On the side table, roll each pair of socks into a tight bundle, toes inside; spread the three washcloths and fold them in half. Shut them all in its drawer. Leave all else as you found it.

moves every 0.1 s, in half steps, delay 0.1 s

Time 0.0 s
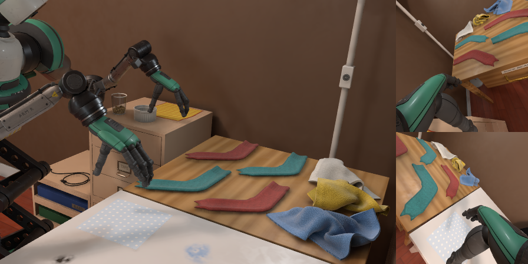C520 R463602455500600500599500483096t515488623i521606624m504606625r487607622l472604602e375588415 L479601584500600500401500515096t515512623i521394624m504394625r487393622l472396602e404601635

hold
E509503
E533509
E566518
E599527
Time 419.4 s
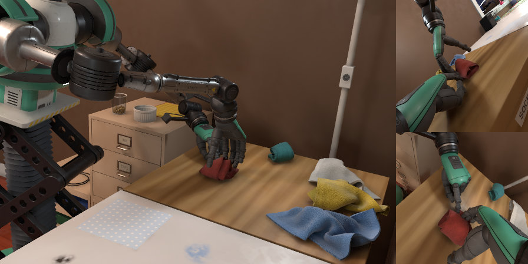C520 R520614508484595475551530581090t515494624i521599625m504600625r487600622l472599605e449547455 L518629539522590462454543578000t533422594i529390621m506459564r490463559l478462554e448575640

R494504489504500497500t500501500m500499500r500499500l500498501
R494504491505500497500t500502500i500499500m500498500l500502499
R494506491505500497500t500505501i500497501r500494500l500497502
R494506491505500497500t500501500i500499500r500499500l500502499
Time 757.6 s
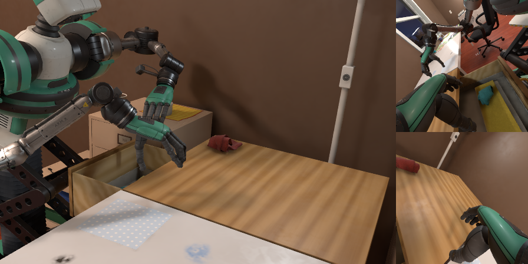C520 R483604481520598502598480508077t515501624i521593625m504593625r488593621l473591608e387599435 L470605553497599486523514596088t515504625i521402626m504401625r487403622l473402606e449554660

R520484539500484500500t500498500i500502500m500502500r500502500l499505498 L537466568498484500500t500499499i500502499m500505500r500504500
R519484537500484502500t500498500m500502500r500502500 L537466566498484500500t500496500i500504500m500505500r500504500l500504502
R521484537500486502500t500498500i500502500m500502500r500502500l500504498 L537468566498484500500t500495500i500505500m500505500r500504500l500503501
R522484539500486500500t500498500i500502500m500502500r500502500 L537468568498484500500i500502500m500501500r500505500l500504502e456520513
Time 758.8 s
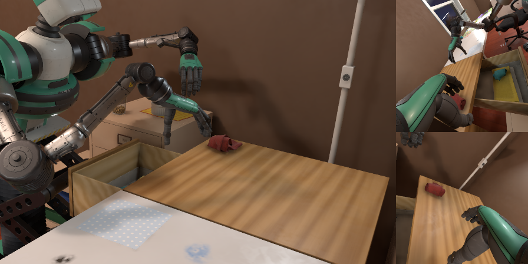C520 R497595508514599507589484543092t515493624i521600625m504600625r488601622l473599605e415597449 L493586595503598479488521597059t515489624i521416625m504414625r487416622l473417611e423562670

R533496567498478502500l499504498 L521494535498488500500t500501500m500502500l499499499
R533496565498478502500t500499500i500501500m500502500r500502500l499504498 L523496534498488498500t500498500i500501500m500501500r500502500l500502500
R533496565498478502500t500499500l500502499 L523496534500488498500t500493499i500503500m500502500
R533498565498478502500t500498500i500501500m500502500r500502500l500502499 L523494534500488500500t500499500m500504500r500502500l500502500
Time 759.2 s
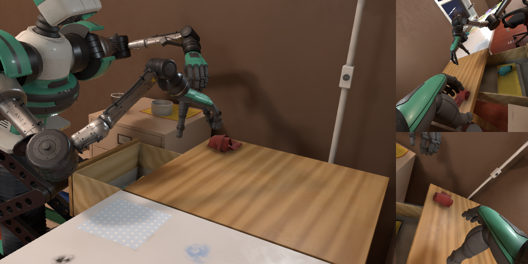C520 R505595523510599507581487558096t515491624i521603625m504602625r487603622l472602604e426593458 L498585602505597478479523595055t515487624i521418625m504417625r487418622l472416609e421564670

R533496565498478500500 L523494534498488500500t500497500i500503500m500502500
R533498565498480500500 L520496533498490498500t500503500i500501500m500502500
R530504563498484502500 L512496522500492498500t500502500
R530512560496486503500 L506498511
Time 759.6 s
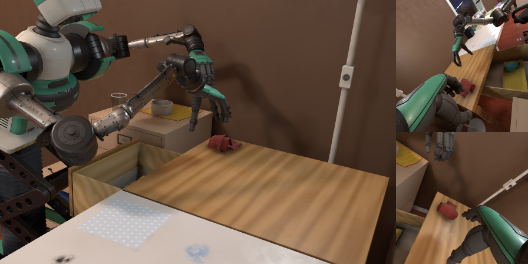C520 R513595539507600507569490571096t515489623i521603625m504604625r487605622l472603603e437587473 L503584610507597477471524593049t515484624i521421625m504420625r487420622l473418609e420564670

R529516556496488501500e525470544 L503500506500498500500
R531516555498488500500e523458536 L503500504500498500500
R530516553498490502500e523450536 L501498504500498500500
R530516553496490503500e522446543 L501498504500498500500
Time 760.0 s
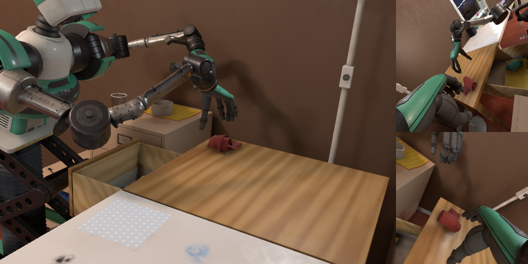C520 R519598551504600505562494578096t515489623i521603625m504604625r487605622l472603603e442578482 L504584611508597477469524592050t515485624i521421625m504420625r487420622l473418609e420564670

R531518555496490501500e520446553 L503500506500496500500
R530514551498490500500e515450560 L503500506
R518506531498494500500e508468541
Re503490514
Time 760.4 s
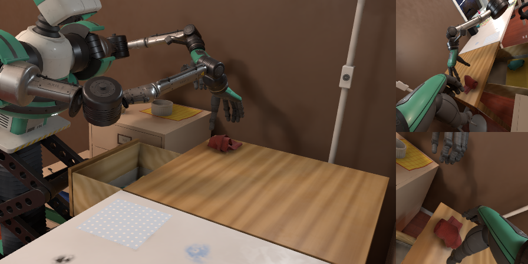C520 R525602562501600503556497583096t515489623i521603625m504604625r487605622l472603603e446568494 L505584613508597478467524591050t515485624i521421625m504420625r487420622l473418609e420564670

hold
hold
R500500500
hold
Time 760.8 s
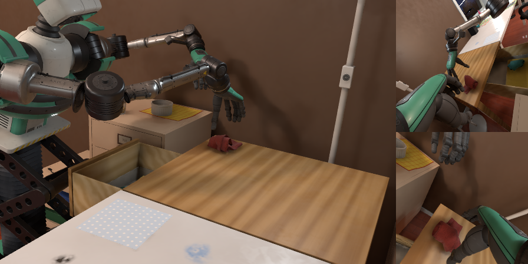C520 R526602563501600503556497583096t515489623i521603625m504604625r487605622l472603603e446568493 L505584612508597478467524591050t515485624i521421625m504420625r487420622l473418609e420564670

R500506500502500500500t500501501i500501500m500499500r500499500l500499500
R498516500506502497500
R498522502505504495500t500502501i500499500r500498500l500499501e496514478
R496524503505504495500i500499500l501498502e498508478
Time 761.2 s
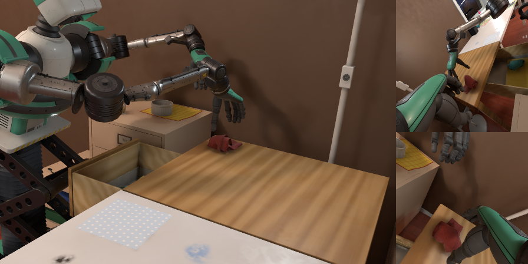C520 R526604563503600505557494582096t515491624i521603625m504603625r487604622l472602603e445570491 L505584612508597478467524591050t515485624i521421625m504420625r487420622l473418609e420564670

R496524503506502497500t500504501i500498500m500499500r500498500l500499501e496510480
R496526503507502497500t500508502i500497501m500498500e497514482
R498528502506502497500t500501500i500499500m500499500l499500500e497510484
R498528500t500504501i500497501m500498501r500499500e498502490
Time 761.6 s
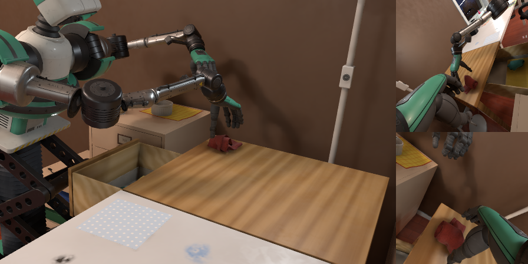C520 R525609564506599508558490581092t515495625i521601625m504602625r487602622l472601604e445572488 L505584613508597478467524591050t515485624i521421625m504420625r487420622l473418609e420564670

R498530500t500497499i500500499m500498500r500498500l500499501e501498494 Le502506500
R500530500t500503500i500498500e501494496
R502530500t499498499i500500499l501500500e500496500
R502528500t500502500i500498500m500499500r500499500l501500500e500494498
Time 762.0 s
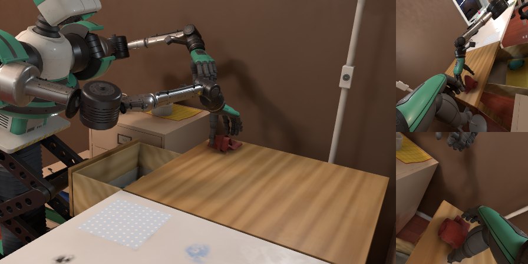C520 R525616564506599509559489580088t516496625i521598626m504600625r488600622l472599605e445572486 L505584612508597478467524591050t515485624i521421625m504420625r487420622l473418609e420565670

R498522500t500498499i500501500e500496498
Ri500501500e499500496
R500500500
hold
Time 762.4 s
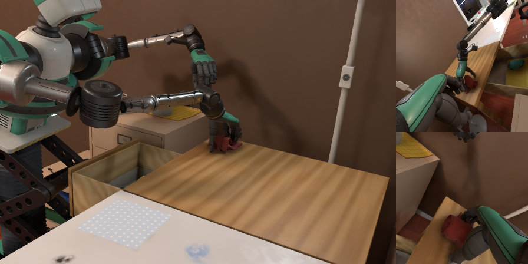C520 R525620564507599509559488580088t515496624i521599625m504599625r488599622l473599605e445571486 L505584612508597478467524591050t515485624i521421625m504420625r487420622l473418609e420565670

hold
R500500500502500500500t500502500i500497500m500497500r500497500l500498501
Rt500505501i500498501m500499500r500494500l500495502
R500500500502500498500t500503500i500498500m500498500r500498500l500499501
